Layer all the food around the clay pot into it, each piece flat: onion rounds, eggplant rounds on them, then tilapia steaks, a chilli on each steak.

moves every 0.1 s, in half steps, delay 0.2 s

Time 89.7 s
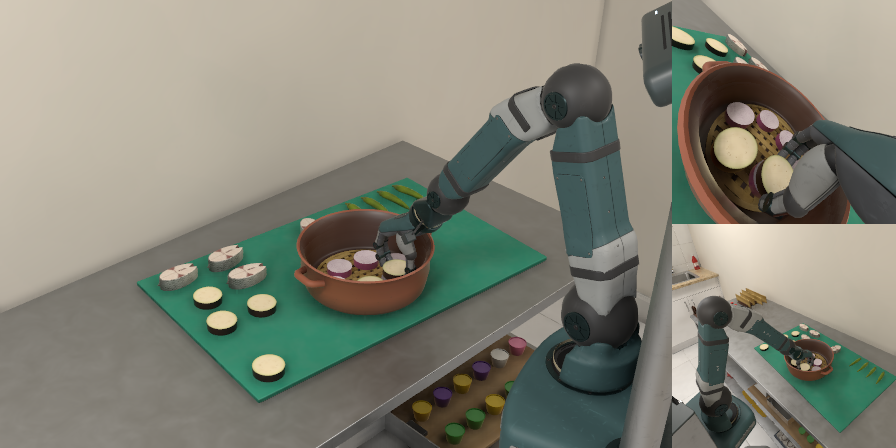C532 R524760622500600500438500579050t515511625i521576625m504576625e581642555

hold
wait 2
R500498500t500504500i500497500m500498500
R500496500t500501500i500499500m500499500
R500490500t500498500i500502500m500502500
R500482500t500496500i500504500m500505500
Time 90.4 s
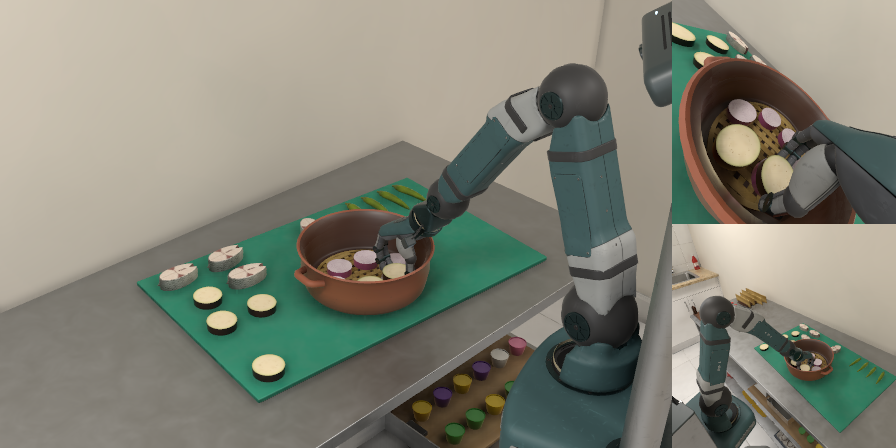C532 R524761622500600500438500579051t515511625i521576625m504576625e580642556

R500470500t500490500i500513500m500513500
R494456498t500492500m500512500
R468444491500494500500t500497500
R435438484500486500500
R411446479500480500500t500502500
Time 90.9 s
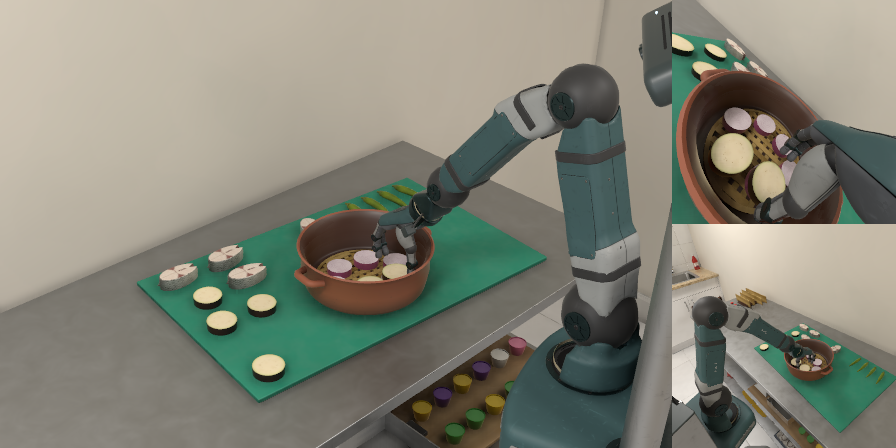C532 R523754622500600500438500578073t515502625i521589625m504589625e583641552

R397456475500478500500
R391466472500478500500
R387474470500478500500
R385480468500480500500
R383488468500480502500
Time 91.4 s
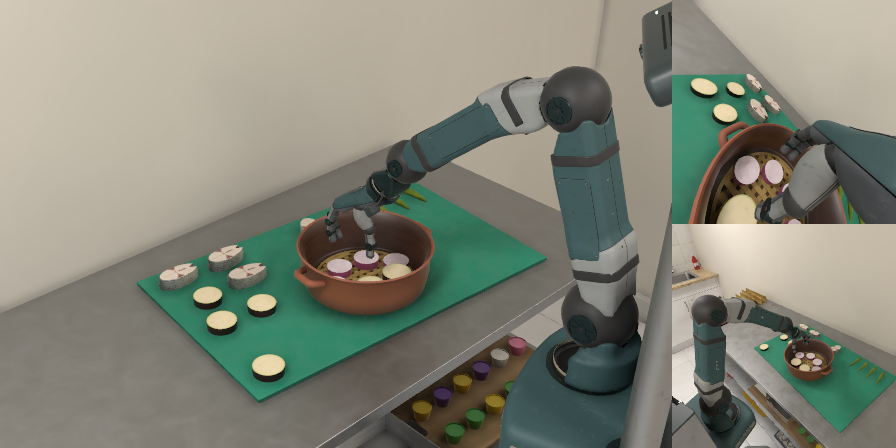C532 R500742617500600500425500566072t515503625i521590625m504590625e580641551

R383500468500482502500
R385512468500484502500
R393534470500486500500
R407556473500488500500
R437582482500492502500
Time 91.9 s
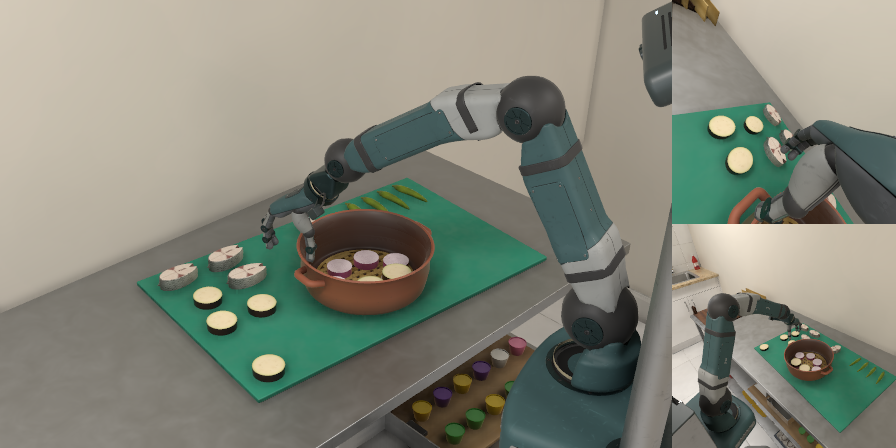C532 R471741609500600500415500553072t515503625i521590625m504590625e565646555

R466594489500496502500
R488582494
R496560498
R500534500
R502516500
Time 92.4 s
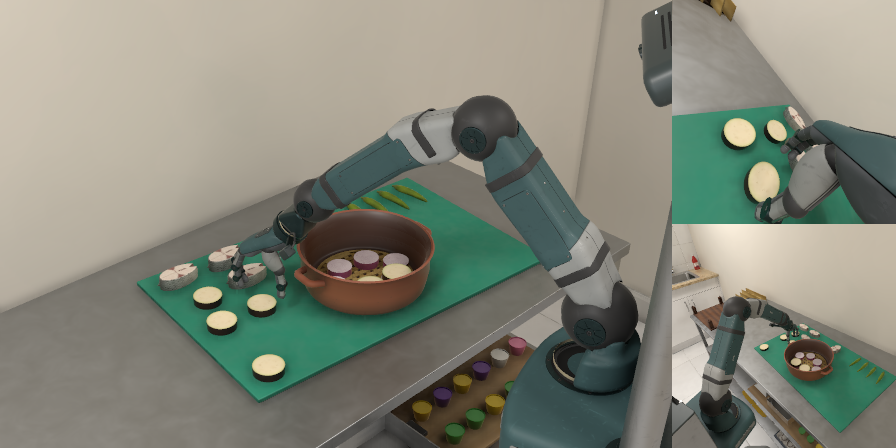C532 R459760606501600500412501548072t515503625i521590625m504590625e550656561

R502506500
hold
R500500500
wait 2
R500508500t500504500i500494500m500495500
R500516498
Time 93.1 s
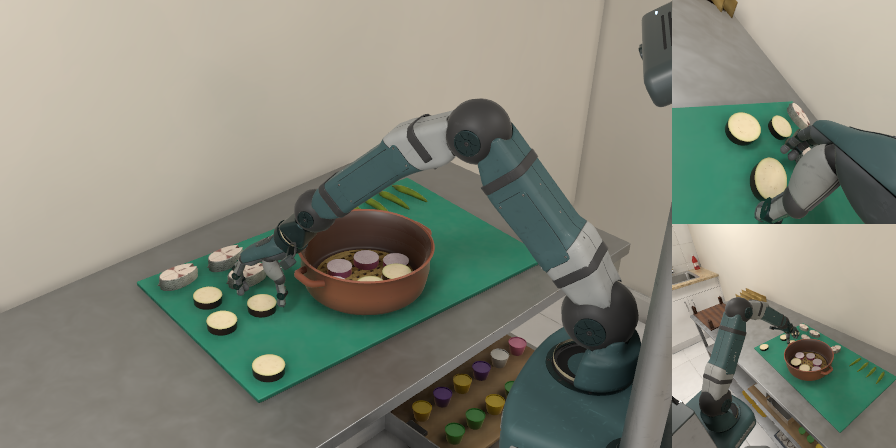C532 R460764606500600500413500548072t515503625i521590625m504590625e548658562

R500522498i500494500m500495500
R500522500t500503500i500494500m500495500
R502514500t500503500i500495500m500495500
Rt500504500i500495500m500495500
Ri500495500m500495500
